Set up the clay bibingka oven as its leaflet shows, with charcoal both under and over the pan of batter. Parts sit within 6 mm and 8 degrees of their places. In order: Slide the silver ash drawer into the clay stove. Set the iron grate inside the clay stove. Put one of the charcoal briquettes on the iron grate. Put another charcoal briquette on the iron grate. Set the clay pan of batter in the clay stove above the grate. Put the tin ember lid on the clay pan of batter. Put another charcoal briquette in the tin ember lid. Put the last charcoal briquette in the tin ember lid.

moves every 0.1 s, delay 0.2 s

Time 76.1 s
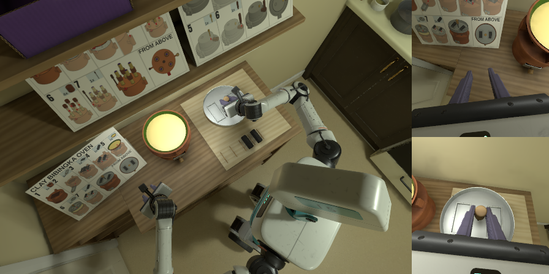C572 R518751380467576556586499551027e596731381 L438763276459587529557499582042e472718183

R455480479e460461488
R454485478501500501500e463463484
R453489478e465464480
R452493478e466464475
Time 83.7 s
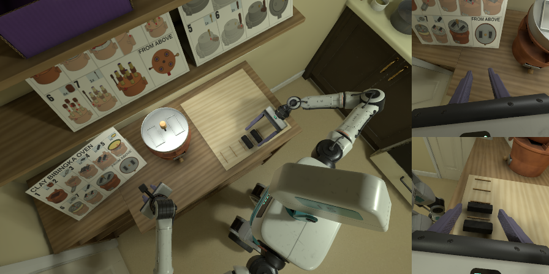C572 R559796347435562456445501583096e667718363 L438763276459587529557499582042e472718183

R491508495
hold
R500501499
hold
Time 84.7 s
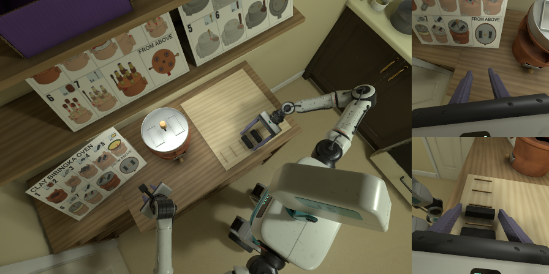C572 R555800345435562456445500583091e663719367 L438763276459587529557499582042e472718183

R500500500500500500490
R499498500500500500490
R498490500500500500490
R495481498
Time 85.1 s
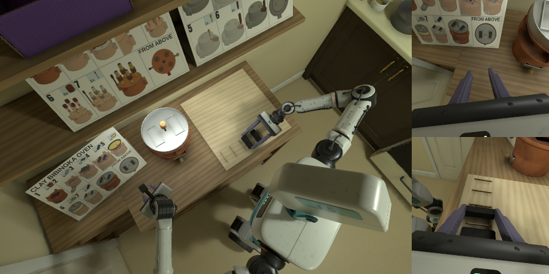C572 R555800345435562456445500583074e663719367 L438763276459587529557499582042e472718183

R482473496
R469468493
R461468491
R458469490
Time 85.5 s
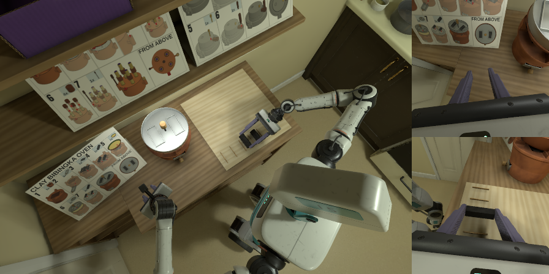C572 R550790343435562456445501583074e663718367 L439763276459586529557499582042e472718183

R457469489
R457469489500501501500
R458470490e460495519
R458470490
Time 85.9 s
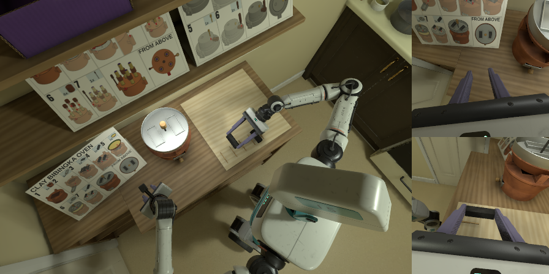C572 R529775338435562457445500583074e646720378 L438763276459587529557499582042e472718183

R458470490
R458470490
R457469490
R457471490e454483503
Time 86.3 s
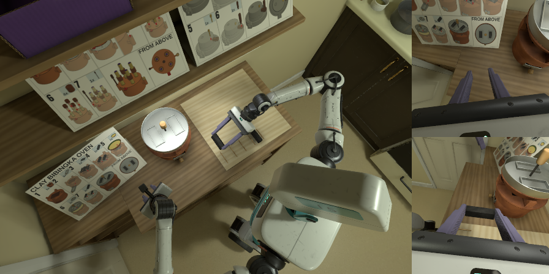C572 R512763333435562457445500583074e631717383 L438763276459587529557499582042e472718183

R456473489e452483499
R454476489500501501500
R452482489
R451487488
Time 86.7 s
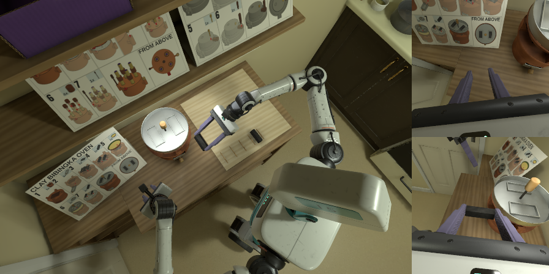C572 R492751328435562457445500583074e610711384 L438763276459587529557499582042e472718183

R450493488
R449498488
R448500489
R448500489
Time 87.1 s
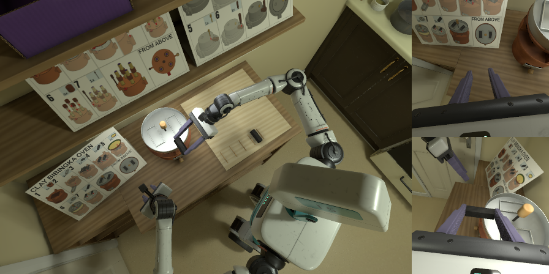C572 R470746322435562457445501584074e587708379 L438763276459587529557499582042e472718183

R448500489
R449501493
R455501509
R463500525500502501500
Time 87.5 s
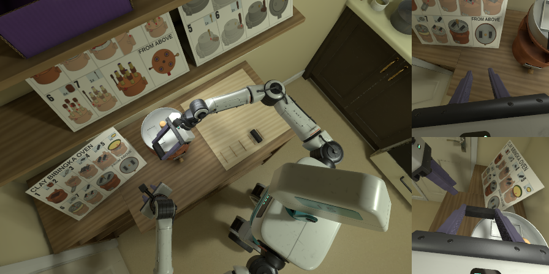C572 R444746316435562456445501583074e561710363 L438763276459587529557499582042e472718183

R480501537 L501500500
R498502543
R512503539
R520503529
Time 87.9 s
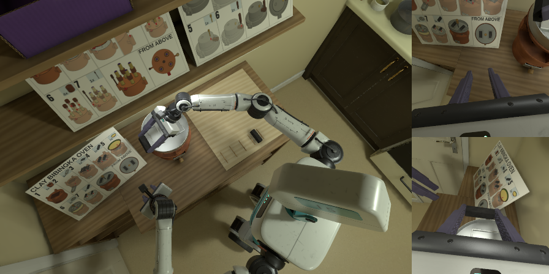C572 R435746330434562457446501584074e554713355 L438763276459587529557499582042e472718183

R516505517
R509508509
R504507503
hold
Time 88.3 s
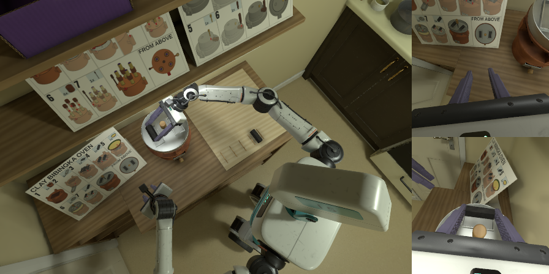C572 R441748338433561458446500584074e560715362 L439763276459587529557499582042e472719182

hold
hold
R500505500
R500511501
R500514501
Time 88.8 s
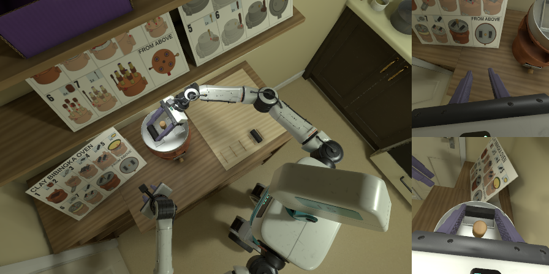C572 R441749339434562458446500584074e561716363 L439763276459587529557499582042e472719182

R501514500
R501512500
R500509500
R500505500500500499500
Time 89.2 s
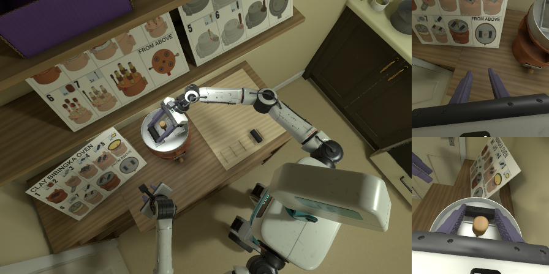C572 R442755339434562458446500584074e561719363 L439763276459587529557499582042e472719182

hold
hold
R500500500500500500512
hold
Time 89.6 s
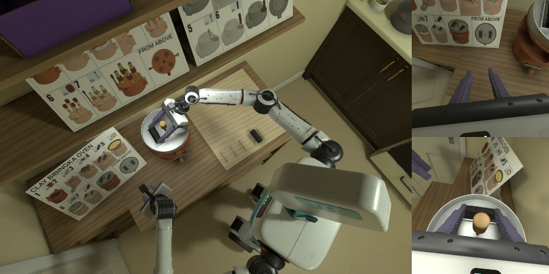C572 R441757339434562458446501584074e561720363 L439763276459587529557499582042e472718182

hold
hold
hold
hold
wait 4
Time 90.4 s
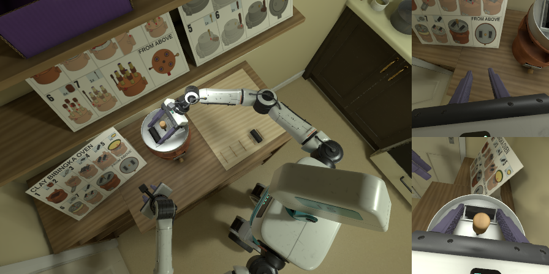C572 R441757339434562458446501584086e561720363 L439763276459587529557499582042e472719182

R504496502
R510490506
R520485513e520489517 Le499500500
R532483520
R541486524500500500500
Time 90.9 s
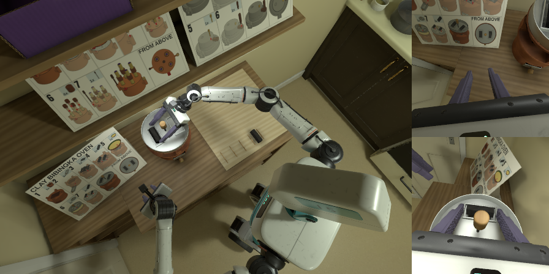C572 R446753342434562458447501585086e566717367 L439763276459587529557499582042e472719182

R546492525
R549497520
R552501512
R553506507
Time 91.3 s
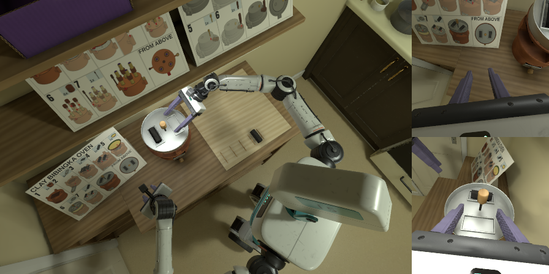C572 R466749353433562458447500585086e586716379 L439763276459587529557499582042e472719182

R553512503500499499500
R552517501
R551519501
R550521501500498499500
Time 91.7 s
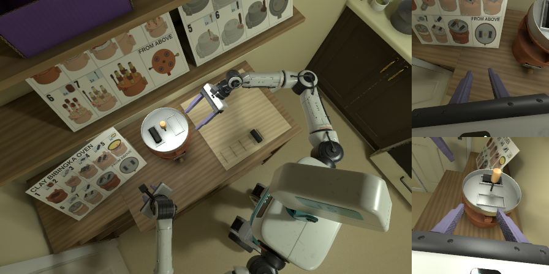C572 R489754355434562459447500585086e609718384 L439763276459587529557499582042e472719182

R550523501
R550523501500499499500
R550523501
R550523500500499499500
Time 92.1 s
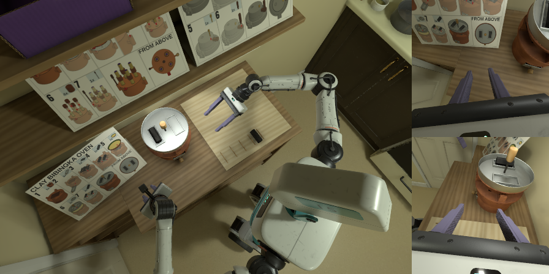C572 R512763356434563458446500584086e631721382 L439763276459587529557499582042e472719182

R549522501
R549522501500499499500
R549523501
R550523501500499499500
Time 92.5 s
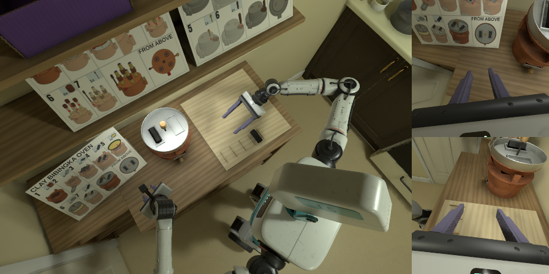C572 R534773357435563458446500584086e652719375 L439763276459587529557499582042e472719182

R550522501e533492475
R549522501500499499500e530495475
R547522501
R543520501
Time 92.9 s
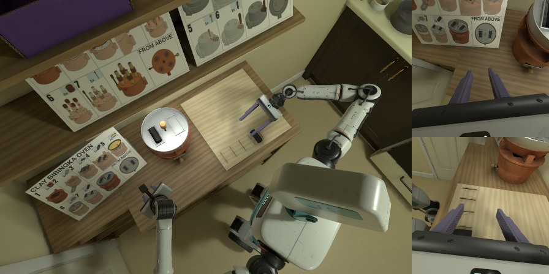C572 R556783358435564458445500584086e667715363 L439763276459587529557499582042e472719183

R538518501501499499500
R528513501
R519509500500500499500
R511505500
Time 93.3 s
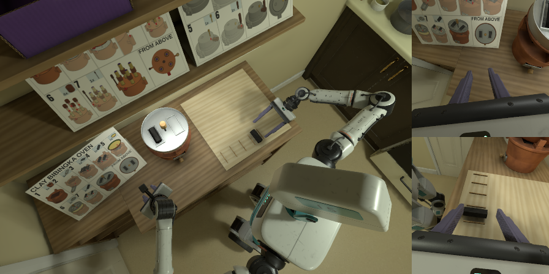C572 R573790358436564458445499583086e675712355 L439763276459587529557499582042e472719183

hold
hold
hold
hold
R495505497500500500510
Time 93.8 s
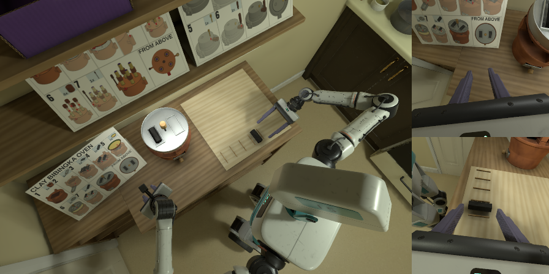C572 R576792358436564458445500584086e676712354 L439763276459587529557499582042e472719183

R489511493
R485514491500499499500
R485515490
R488513492500500500500
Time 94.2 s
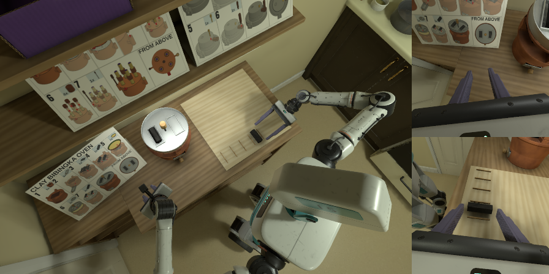C572 R571796356437565458444500583096e673713358 L439763276459587529557499582042e472719183

R492508495
R496504498
R499501499
hold
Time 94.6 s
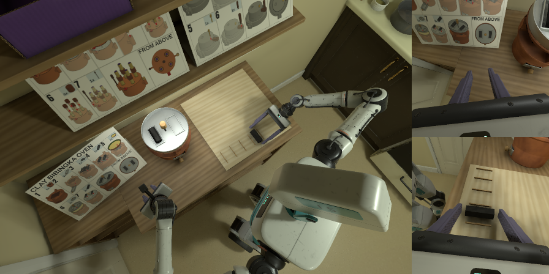C572 R567800353437565458444500583096e669715361 L439763276459587529557499582042e472719183

hold
R500500500500500500460
R500500500500500500460
R500500500500500500460
R500500500500500500460
R500500500500500500460
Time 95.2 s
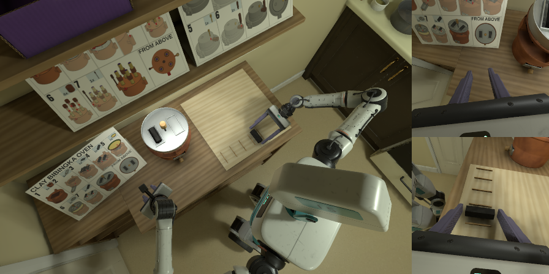C572 R568800353437565458444500583074e670715361 L439763276459587529557499582042e472719183

R500500500500500500490
R500498500500500500490
R498490500500500500490
R493480498
R480473494
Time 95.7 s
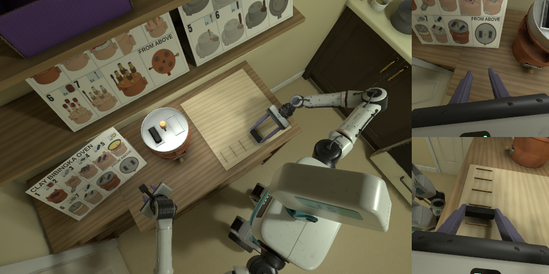C572 R567798353437565458445500583074e670714361 L439763276459587529557499582042e472719183

R466470491
R458471489
R455472488
R454472488
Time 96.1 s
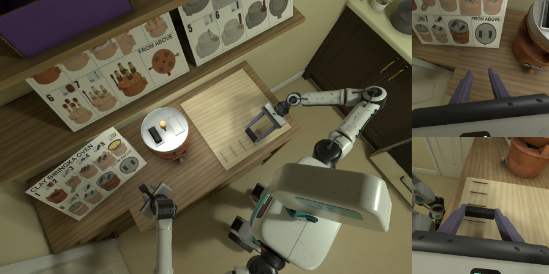C572 R554786349437565458444500583074e666715365 L439763276459587529557499582042e472719183

R454472488
R454472487
R455472487
R455472488e455504520
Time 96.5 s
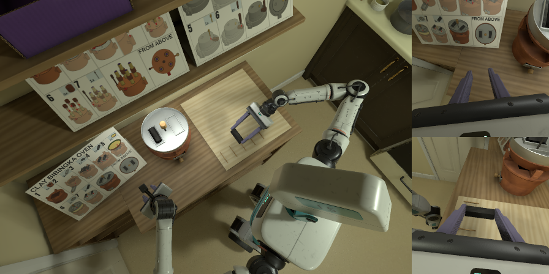C572 R534773343437565457444500583074e651720375 L439763276459587529557499582042e472719183

R455472488e453500517
R454472488500502501500e452496514
R454473488
R454473488
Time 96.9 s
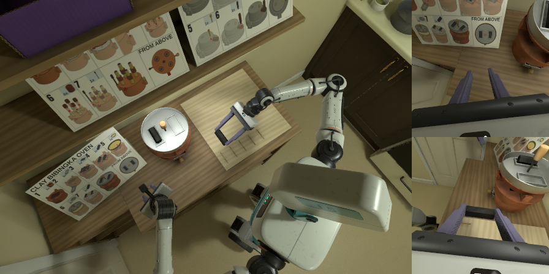C572 R513761337437565458445500583074e629720383 L439763276459587529557499582042e472719183

R454473488
R454475488
R453480490
R454488503
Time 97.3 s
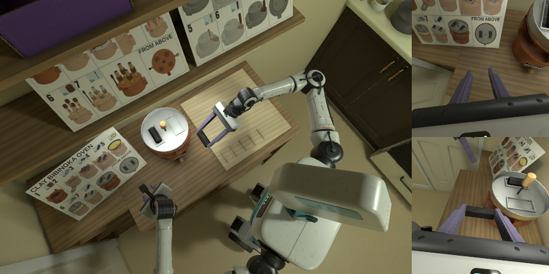C572 R493749331436565458445500584074e606717384 L439763276459587529557499582042e472719183

R456496518
R463500533e474501493 Le499500500
R471501541500501501500
R477503539
